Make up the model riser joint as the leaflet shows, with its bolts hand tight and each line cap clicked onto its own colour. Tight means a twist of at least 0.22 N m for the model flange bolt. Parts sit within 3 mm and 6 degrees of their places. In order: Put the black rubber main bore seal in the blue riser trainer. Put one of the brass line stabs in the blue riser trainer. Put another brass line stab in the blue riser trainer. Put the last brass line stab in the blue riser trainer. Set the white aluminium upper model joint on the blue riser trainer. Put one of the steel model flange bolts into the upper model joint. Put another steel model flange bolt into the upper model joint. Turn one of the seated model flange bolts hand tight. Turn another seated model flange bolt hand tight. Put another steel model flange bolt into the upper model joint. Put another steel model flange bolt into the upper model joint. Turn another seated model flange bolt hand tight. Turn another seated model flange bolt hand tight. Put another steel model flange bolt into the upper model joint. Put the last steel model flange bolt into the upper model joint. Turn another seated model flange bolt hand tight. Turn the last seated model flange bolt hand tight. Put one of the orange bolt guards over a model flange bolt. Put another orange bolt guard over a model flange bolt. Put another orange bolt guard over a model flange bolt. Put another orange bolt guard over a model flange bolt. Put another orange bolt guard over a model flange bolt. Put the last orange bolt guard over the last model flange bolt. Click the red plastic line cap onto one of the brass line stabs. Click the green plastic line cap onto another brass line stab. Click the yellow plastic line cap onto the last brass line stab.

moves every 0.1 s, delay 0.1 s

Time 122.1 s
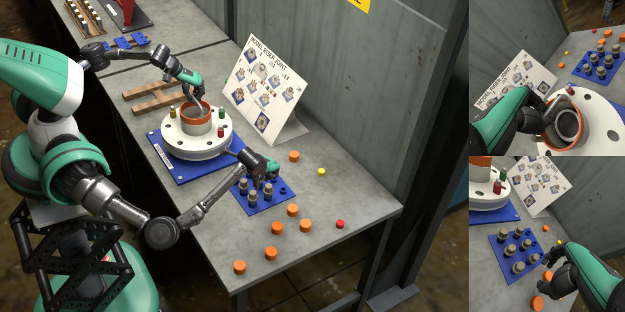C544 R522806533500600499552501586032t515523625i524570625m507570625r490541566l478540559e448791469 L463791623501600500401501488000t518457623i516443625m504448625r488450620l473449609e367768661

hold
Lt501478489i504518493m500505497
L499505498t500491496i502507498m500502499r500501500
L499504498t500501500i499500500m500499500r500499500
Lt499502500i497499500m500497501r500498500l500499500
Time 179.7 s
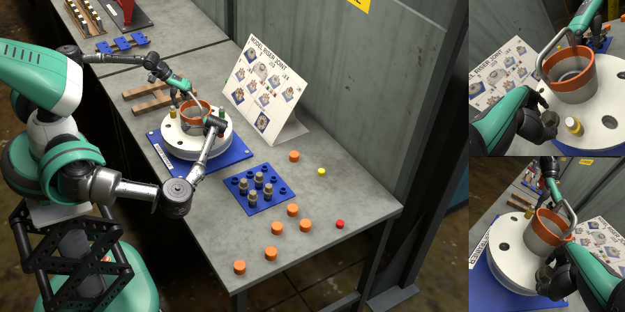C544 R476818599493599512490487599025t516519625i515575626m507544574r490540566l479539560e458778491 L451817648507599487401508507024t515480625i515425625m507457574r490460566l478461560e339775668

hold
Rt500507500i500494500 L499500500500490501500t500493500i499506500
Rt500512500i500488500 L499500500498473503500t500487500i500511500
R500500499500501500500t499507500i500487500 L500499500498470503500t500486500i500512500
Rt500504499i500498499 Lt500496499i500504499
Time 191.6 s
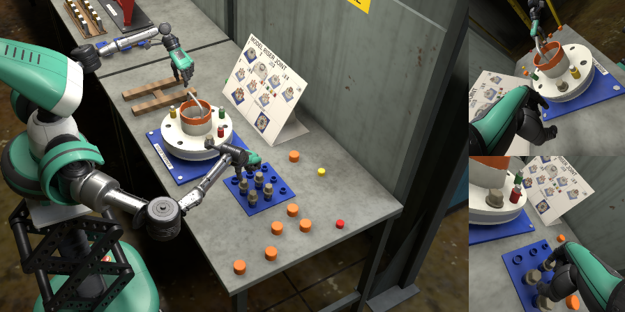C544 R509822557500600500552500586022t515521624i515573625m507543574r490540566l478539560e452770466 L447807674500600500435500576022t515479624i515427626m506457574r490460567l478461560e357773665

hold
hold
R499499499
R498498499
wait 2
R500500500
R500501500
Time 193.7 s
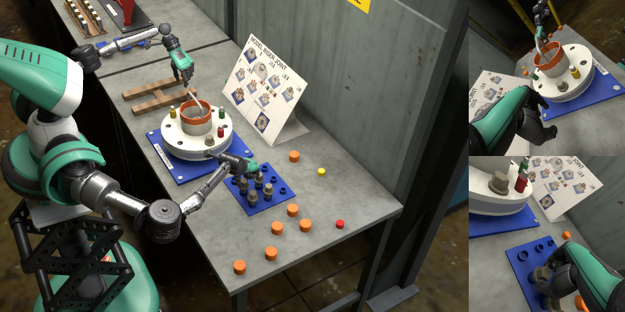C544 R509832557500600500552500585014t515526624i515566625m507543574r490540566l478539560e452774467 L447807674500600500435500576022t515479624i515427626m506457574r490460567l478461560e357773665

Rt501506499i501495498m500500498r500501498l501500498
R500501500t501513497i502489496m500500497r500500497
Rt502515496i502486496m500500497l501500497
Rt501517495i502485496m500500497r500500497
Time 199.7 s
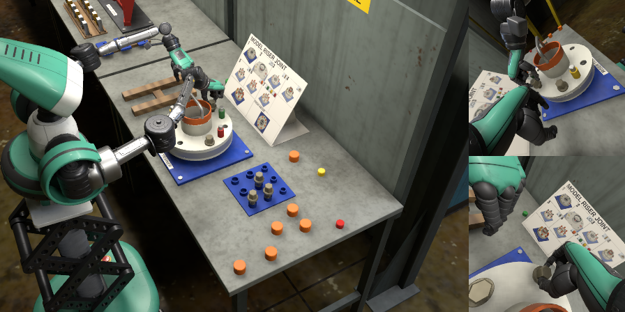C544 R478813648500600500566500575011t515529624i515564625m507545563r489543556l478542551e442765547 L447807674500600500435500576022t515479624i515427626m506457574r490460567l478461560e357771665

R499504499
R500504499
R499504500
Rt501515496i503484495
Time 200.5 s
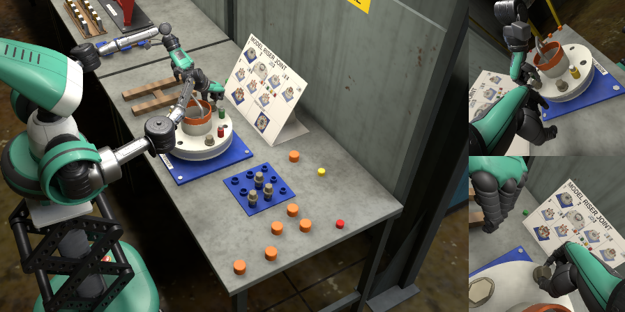C544 R479815648500600500566500575011t515529624i516565625m507545563r489543556l478542551e442766547 L447807674500600500435500576022t515479624i515427626m506457574r490460567l478461560e357771665

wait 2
Rt500514496
Rt500507498i501493498
Rt500499500i500501500
hold
R499497500t500498500i500501500
R499493500t500498500i500501500
R501487499t500497500i500503500
R511478495t500494500i500506500m500499505r500499502l500500502
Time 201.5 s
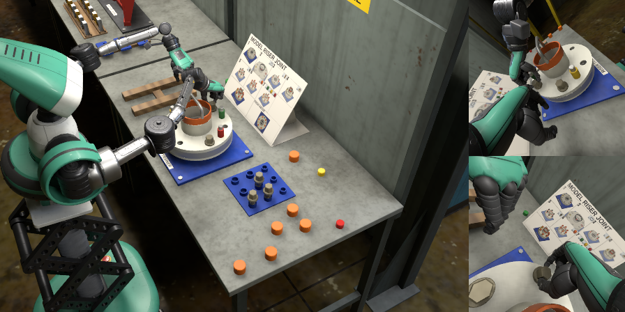C544 R478813648500600500566500575014t515527624i515568626m507545563r489543556l478542551e442765547 L447807674500600500435500576022t515479624i515427626m506457574r490460567l478461560e357771665

R523471489500499500500i500505500m500499506r500498506l500499504
R538478481500498500500m499500506r500498504l501497504
R548490474499498500500m499500506r500498506l501498505
R552500468499498501500m500500505r500499505l500500503
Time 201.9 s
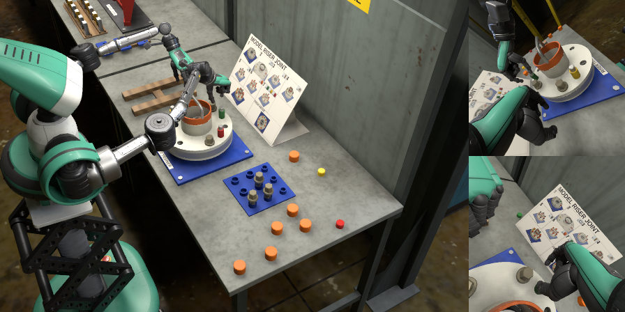C544 R487804643500600500565500576022t515521624i515573626m507544569r490541560l478540555e443762545 L446807674500600500435500576022t515479624i515427626m506457574r490460567l478461560e357771665

R550504465500497500500m500499503l500501503
R545508461500497500500m500500502l501500502
R541509456500497500500r500500501l501500501
R536511452500497500500l501499501e521506464
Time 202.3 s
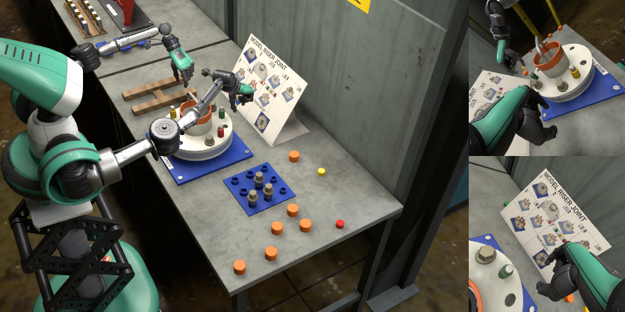C544 R508805629500600500562501579022t515521624i515573626m506543573r490540565l478540559e447763540 L447807674500600500435500576022t515479624i515427626m506457574r490460567l478461560e357771665

R531512449500497500500e521507458
R525513446500497500500e519511451
R519512444501497500500e517511446
R513513442500497501500
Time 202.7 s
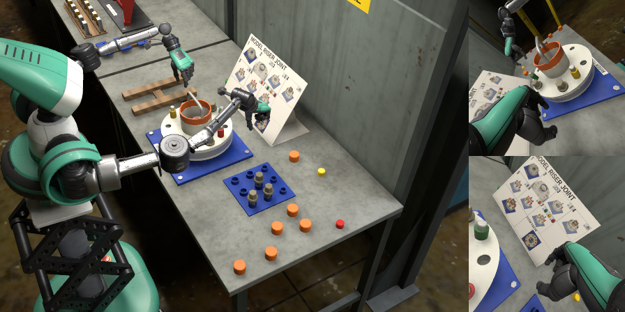C544 R522810608500600500558500581023t515521624i515573626m506543574r490540566l479539559e456767523 L447807674500600500435500576022t515479624i515427626m506457574r490460567l478461560e357771665

R508512441500497501500
R502513441500497501500
R498513442500497501500
R495513451500497501500
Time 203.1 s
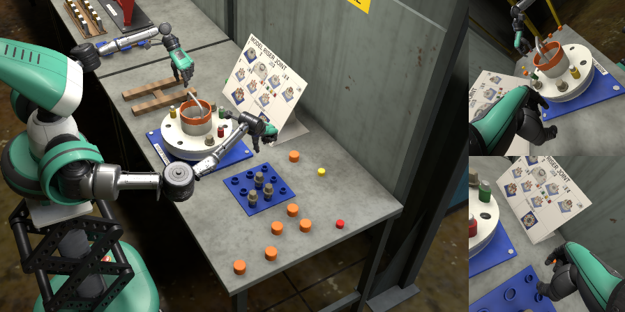C544 R525816583500600500555500584023t515521624i515573626m506543574r490540566l479539559e459772498 L447807674500600500435500576022t515479624i515427626m506457574r490460567l478461560e357771665

R494512462
R495509476
R498507487
R499503495
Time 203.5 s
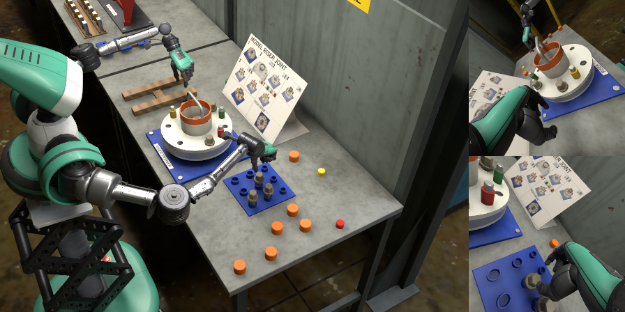C544 R523821566500600500552500585023t515521624i515573626m506543574r490540566l479539559e457775482 L447807674500600500435500576022t515479624i515427626m506457574r490460567l478461560e357771665

hold
hold
R500500500
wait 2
R500508500500499499500e500498499
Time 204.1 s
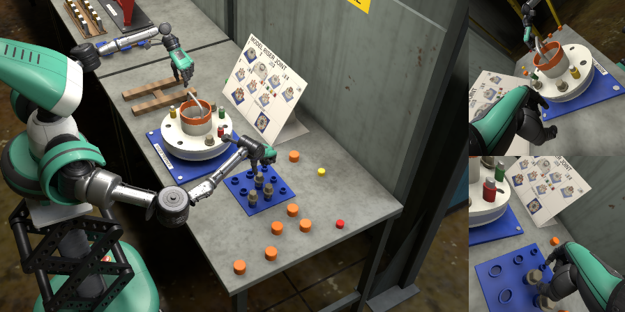C544 R523822565499600500552500585023t515521624i515573626m506543574r490540566l479539559e457775481 L447807674500600500435500576022t515479624i515427626m506457574r490460567l478461560e357771665

R499516501e500502500
R499519500
R499518500
R500514500
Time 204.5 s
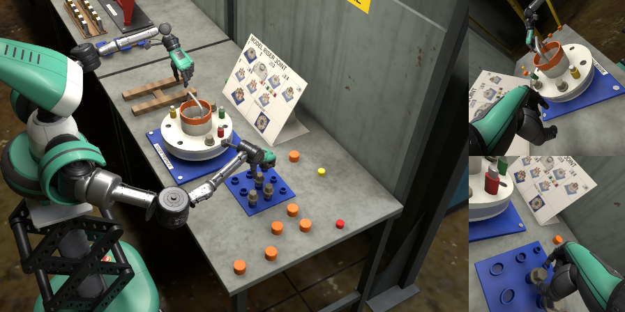C544 R523828565500600500552500586023t515521624i515573626m506543574r490540566l479539559e457776481 L447807674500600500435500576022t515479624i515427626m506457574r490460567l478461560e357771665

R500510501
hold
R499501500
hold
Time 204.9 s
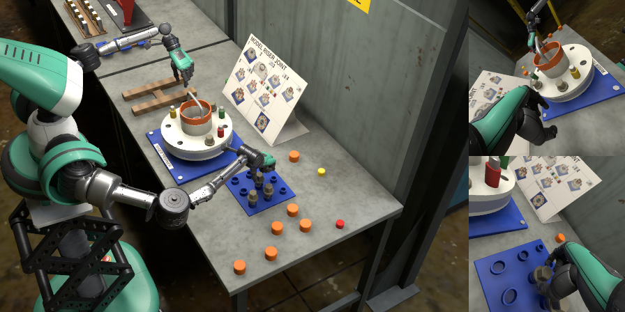C544 R523832565500600500552500586023t515521624i515573626m506543574r490540566l479539559e456778482 L447807674500600500435500576022t515479624i515427626m506457574r490460567l478461560e357771665

hold
R500500500t500502500i500496500 L503496497500497501500
Rt500508500i500491500 L508493493500493501500
R500501500t500503500i500495500 L513493489500489501500
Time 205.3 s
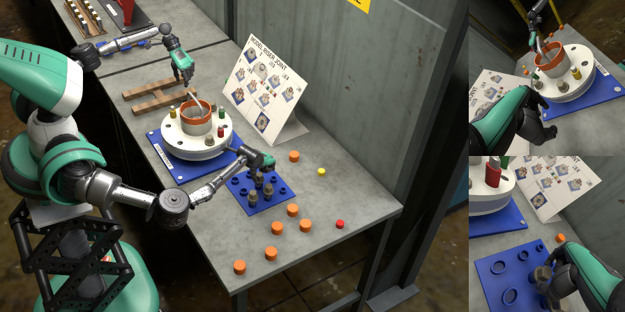C544 R523832565500600500552500586021t515522624i515571626m506543574r490540566l479539559e456778481 L448806674499600500432499574022t515479624i515427626m506457574r490460567l478461560e357771665

Rt500506499i500494498m500500499r500500499l500500499 L516494486500485502500
R500501500t500501500i500497499m500500501r501500500l500500501 L518495484500484502500
Rt500503500i500496500m500500501l500500501 L518496484499483502500
Rt500502500i500498500m499500500l501500500 L518496485499483502500
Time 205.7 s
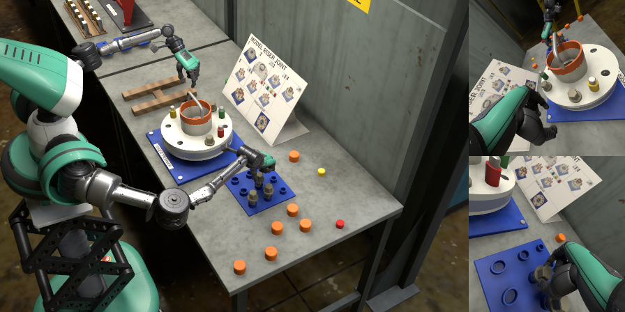C544 R523832565500600500552500586013t515526624i515566625m506543574r490540565l479539560e456778482 L454804668496600500418497558022t515479624i515427626m506457574r490460567l478461560e358770665

Rt501509498i501492498m500500497r500500498l500500498 L518496485499484501500
R500499499t501515496i502486495r499500497l501500497 L518497484499484501500
R500498500i502486495m500500497 L518498484499483502500
Rt501516495i502484495m500500497r500500497l501501497 L518497485499483502500e510493496
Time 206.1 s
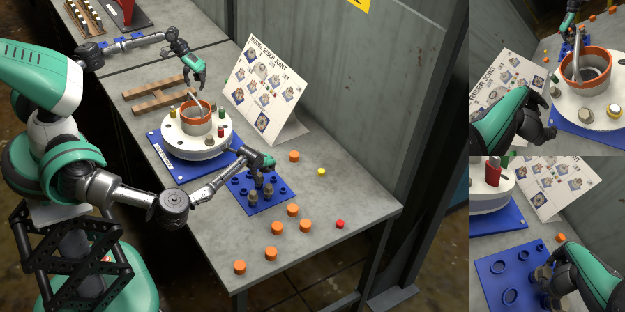C544 R523832565500600500552500586011t515528624i516564625m506543572r490540563l479539558e456779482 L462803661494600496407495536022t515479624i515427626m506457574r490460567l478461560e361770664

R500497500m500500497r500500497 L518497485499483501500e510492496
Ri502485496m500500497l500500498 L517498485499484501500
R499496500m500500497r500500497l500500498 L517499485499484501500
R499491500 L518500485499483501500
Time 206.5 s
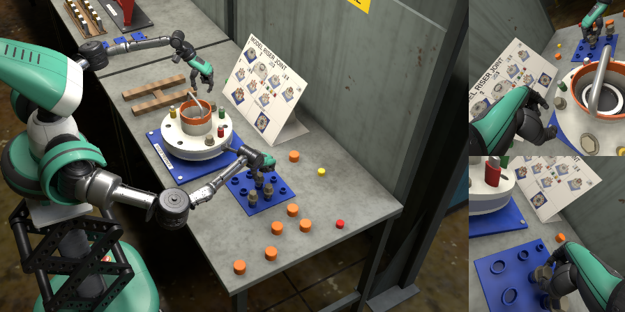C544 R523832565500600500552500586010t515529624i515564625m506544568r490540560l479540555e456778482 L470802655492599493401493513022t515479624i515427626m506457574r490460567l478461560e366767662

R499485500t501515496m500500497r500501497l500501498 L517500485498484501500
R497473501 L514502487498486501500
R491463504499499500500m500500497l500501498 L511503490499489501500
R477459511500497500500 L507504494500493500500
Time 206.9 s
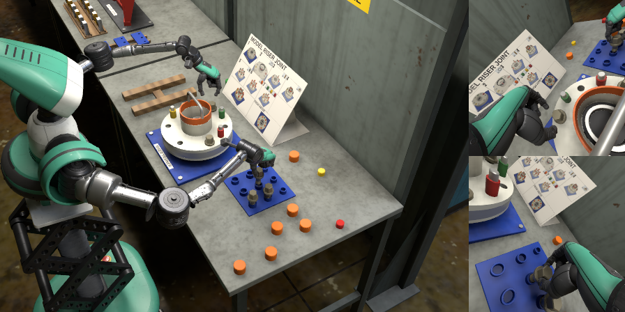C544 R522824565500600500552500586011t515528624i515564625m506544565r490541557l478540553e456776481 L477803649492599489401491491022t515479624i515427626m506457574r490460567l478461560e372766658

R462462518500495500500i503484495m500501498r500501499l500501499 L503504497500496500500
R453467522500494500500e500487494 L500503498
R450473524500493500500e501488498
R448478524500493501500r499502499e501492501
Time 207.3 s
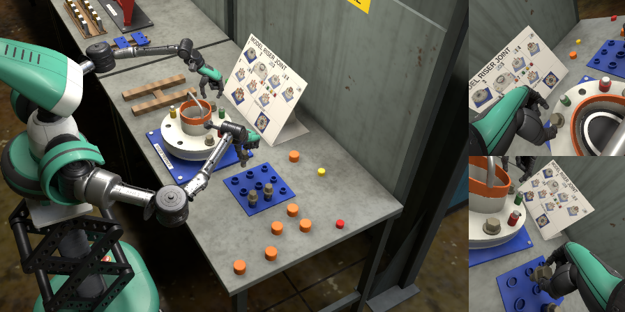C544 R506809573501600500545500589011t515528624i516564625m506545563r490542556l478541551e456771478 L478804647492599488402491485022t515479624i515427626m506457574r490460567l478461560e374766657

R447480525500493501500e502494505
R447481525500492501500e503493509
R446483525500492501500
R446484525500493501500
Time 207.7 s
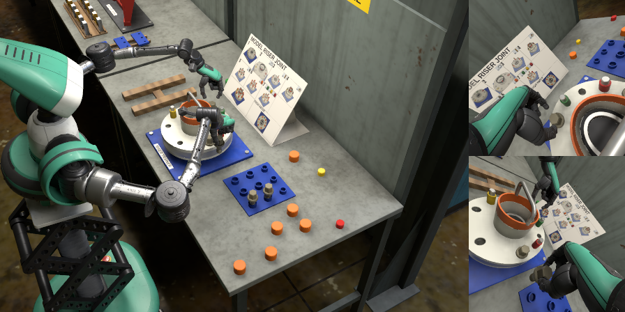C544 R484802583500600500535500594011t515528624i516564625m506545563r490543556l478542551e457768479 L478804647492599488401491486022t515479624i515427626m506457574r490460567l478461560e374766657

R445487526500493500500
R445492526500492500500
R447496525500493501500e504496523
R457504520500494501500t503516496e502498520
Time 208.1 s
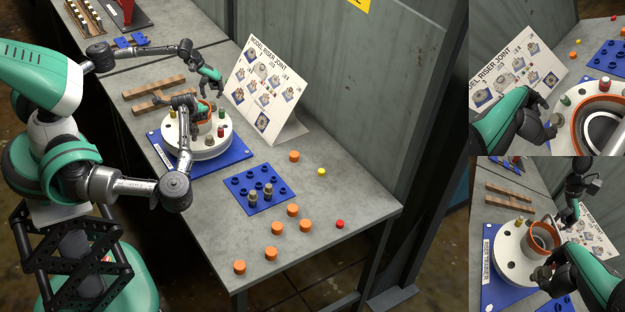C544 R461798594500600500525500597011t515528624i516564625m506545563r490543556l478542551e459767487 L478804647492599488401491486022t515479624i515427626m506457574r490460567l478461560e374766657

R468512514500496500500e501503514
R482514508501497500500e500506508
R492512503
R498505500
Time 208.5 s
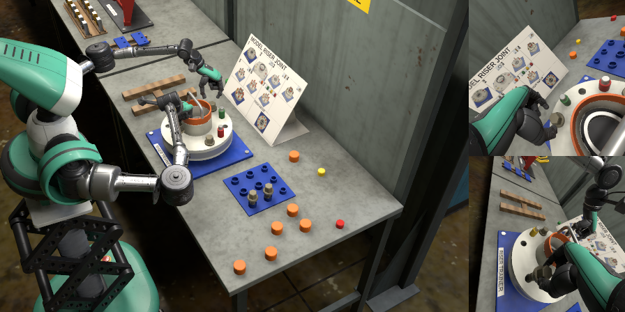C544 R449803600500600500520500598011t516528624i516564625m506545563r490543556l478542551e459767494 L478804647492599488401491486022t515479624i515427626m506457574r490460567l478461560e374766657

hold
hold
hold
hold
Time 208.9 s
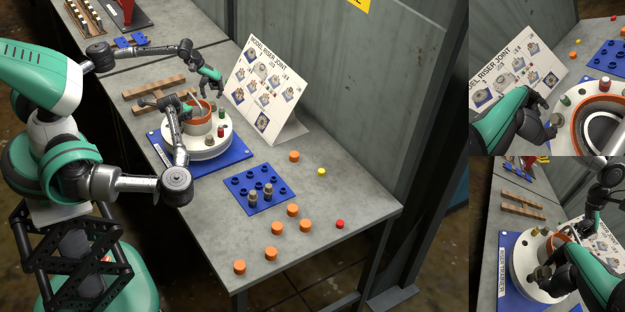C544 R449804599500600500519500598011t516528624i516564625m506545563r490543556l478542551e459768493 L478804647492599488401491486022t515479624i515427626m506457574r490460567l478461560e374766657

R500500500 L500500500
R499502500 L500502500
R499503499 L500504499
R499503499 L500505499
R499503499 L500505499
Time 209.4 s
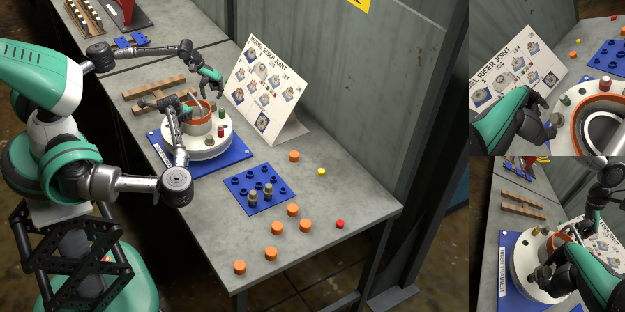C544 R449805599500600500519500598011t516528624i516564625m506545563r490543556l478542551e459769493 L478805648492599488401491485022t515479624i515427626m506457574r490460567l478461560e374767657

R499504499 L499505500
R500504499 L499506500
R500503500 L500506500
R500503500 L500505499
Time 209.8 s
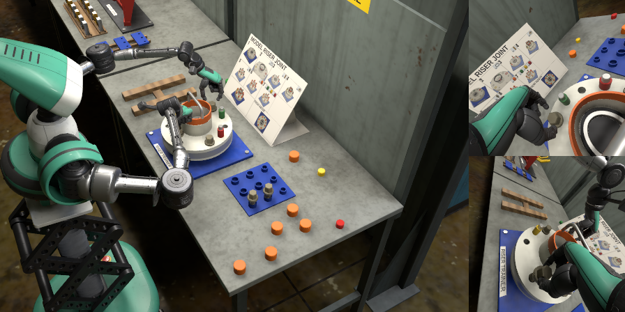C544 R449807599500600500519500598011t516528624i516564625m506545563r490543556l478542551e459770493 L478807647492599488401491486022t515479624i515427626m506457574r490460567l478461560e373768657

R499503500 L500505499
R499503499 L499505500
R499503499 L499505500
R500504500 L500505500
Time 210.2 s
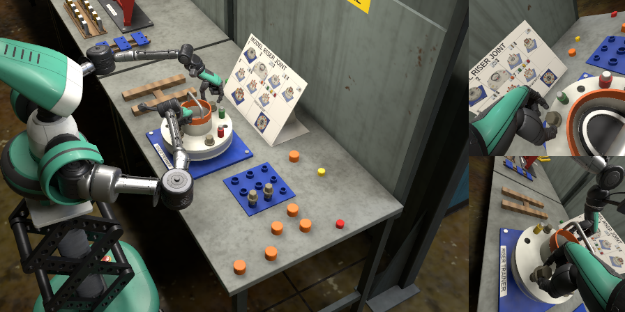C544 R449809599500600500519500598011t516528624i516564625m506545563r490543556l478542551e459770493 L478810647492599488401491486022t515479624i515427626m506457574r490460567l478461560e373769657

R500504500 L500505500
R500504500 L500505500
R499504500 L499505499
R499504500 L499504499
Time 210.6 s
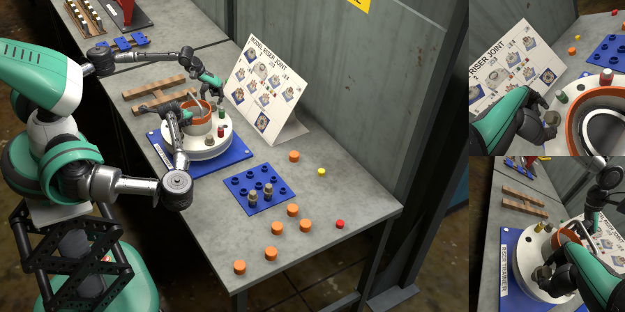C544 R449811599500600500519500598011t516528624i516564625m506545563r490543556l478542551e459771493 L478812647492599488401491486022t515479624i515427626m506457574r490460567l478461560e373770657

R499504500 L499503500
R500504499 L500503500
R500504499 L500502500
R500504500 L500501499
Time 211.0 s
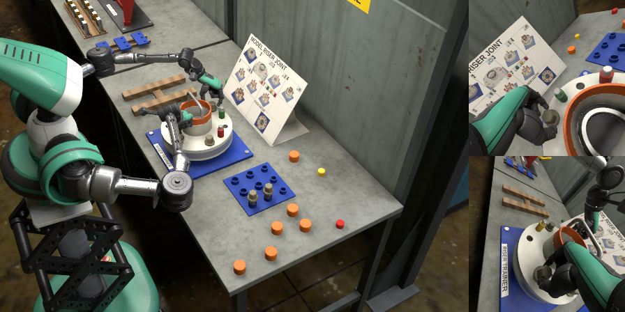C544 R449813599500600500519500598011t516528624i516564625m506545563r490543556l478542551e459772493 L478814647492599488402491485022t515479624i515427626m506457574r490460567l478461560e373771657

R499504500
R499504500
R499504499
hold
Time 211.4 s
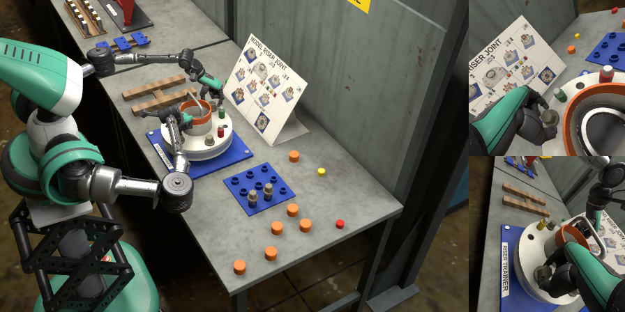C544 R449815599500600500519500598011t516529624i516564626m506545563r490543556l478542551e459773493 L478815647492599488401491485022t515479624i515427626m506457574r490460567l478461560e373771657

R499501499
hold
hold
R495502491502500499500t501507498i500491497 L508500500
R492501483505500497500t500499500i500499500 L515500500e514496491
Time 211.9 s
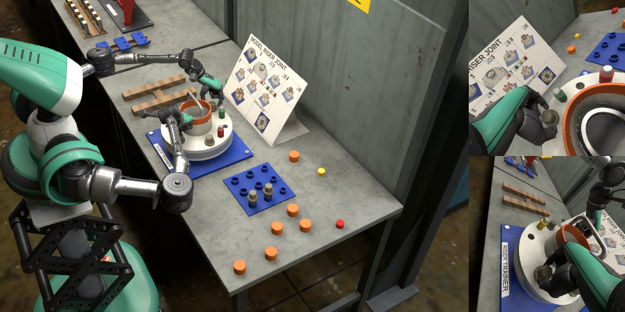C544 R449816599500600500519499598011t516529624i516565626m506545563r490543556l478542551e459774492 L479815647492599488401491485022t515479624i515427626m506457574r490460567l478461560e373771657

R497502481506500497500i501498500e496500474 L514499505
R506502482505500497500t500494501i502494499 L510498512t501495500
R509501480504500497500t500495500i502489498 L514498513t501490500
R510502480503501498500t500496500i500486498 L515499512t501487500
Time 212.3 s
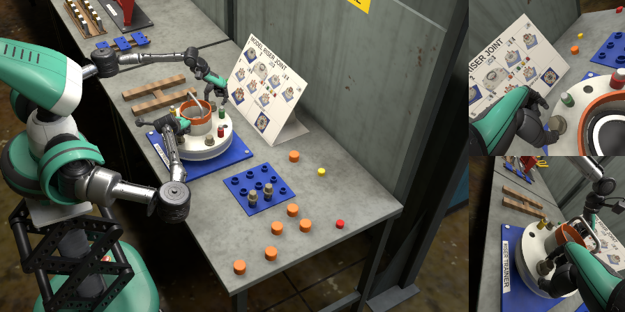C544 R448816594505599509519490598022t516528624i517585627m506545563r490543556l478542551e457774484 L483815651492599488402490485032t514489625i515427626m506457574r490460567l478461560e378770654

R515501496502501499500t500491500i500484498m500499504r500498504l500499502 L497499507t502485499
R514500514i500479498m500498507r500499503l501497503 L475499500t504488499
R490499525i501486498m500499509r500498507l501498505 L472499482t502499500
R467498523t499498500i499499500l500499503 L486500464
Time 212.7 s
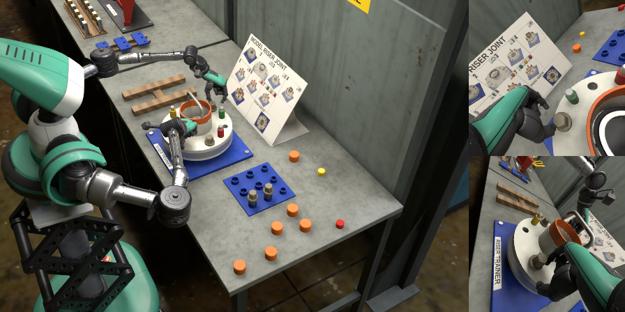C544 R454816595506599511520488597022t516520624i516571625m506543568r490542559l478539554e457775481 L481815653492599489401491485017t515474624i515427626m506457574r490460567l478461560e376770655

R466499502i499504501m500501504r500500504l500500502 L510500468t502504500
R480499481r500500502l500500502 L526500484500500500500t500503500
R501500482i500503500m500500502r500500502l501499502 L517499502t499503500
R514500495l501500502e499496493 L499500514
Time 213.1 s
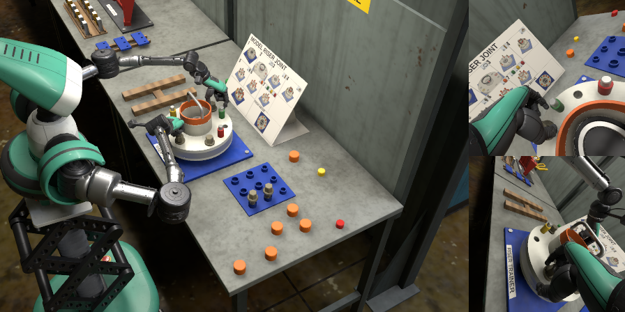C544 R443816595507599511520487597025t515519624i515574625m506544573r490541564l478539557e457776485 L485815643493599488401491486021t516478624i515427626m506457574r490460567l478461560e378771654

R517500500i500501500r500500502l501500502e500495494 L493500522
R520500495 L500500522e501497500
R520501486 L512501521t492498500
R521501483i496500500 L518501517t491492499
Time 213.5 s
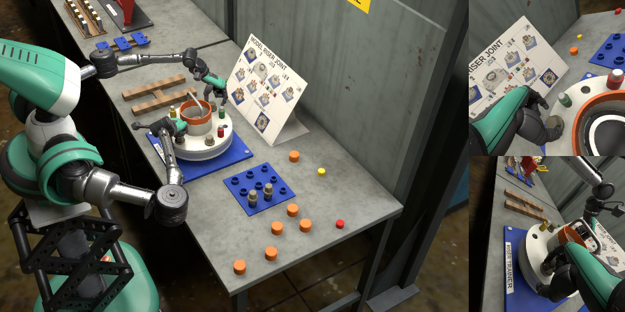C544 R445816593506599512517487598027t515519624i520577626m506543574r490541566l479539559e457775482 L482814650493599488401491485031t521488625i515427626m506457574r490460567l478461560e378771654

R527501498 L501502510t493487499
R530501516i492490499 L479501501t499488498
R510501524i490484499 L476501482t501498500
R473500522 L489501463t503501500
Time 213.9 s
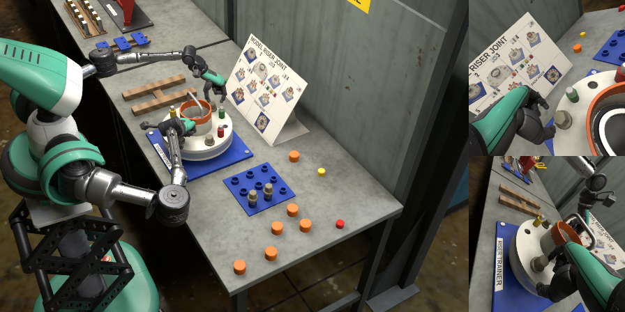C544 R453817596506599511518488598027t515519624i515577626m506543574r490541566l479539560e457775482 L480815653493599489401492485019t512476624i515427626m506457574r490460567l478461560e376770656

R466498501i500499500 L509499468t503503501
R477498481i501502500e498497485 L523498485
R499500483 L515499503
R515501496 L499500514e496497503
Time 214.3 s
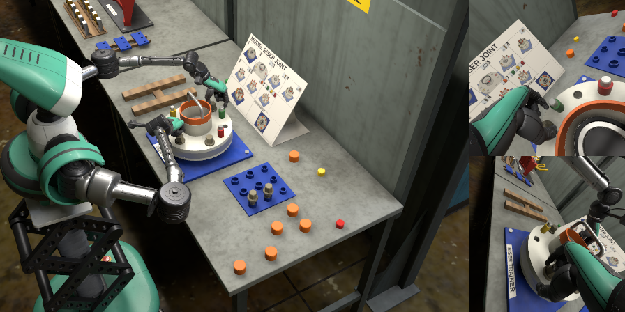C544 R442816594507599512520487597025t515519624i515574625m506543574r490541566l479539560e457776485 L484815643493599488401491486022t515479625i515427626m506457574r490460567l478461560e378771654

R519501500 L495501521
R519500494 L500501522
R518500485 L511500521t492499499
R517501482i497491499 L516500518t491493499
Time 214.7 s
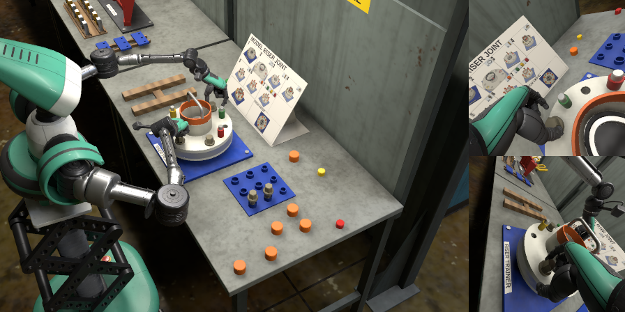C544 R447816594507599512518487598031t515519624i518586626m506543574r490541566l479539560e457775482 L483815650493599488401491485032t524489625i515427626m506457574r490460567l478461560e378770654

R520502498i497481499 L499500511t490484498
R518501516i498474499 L477500500t496484498
R492499525i500480498 L473499481t498494499
R468498523i500498500 L486498464t502501501
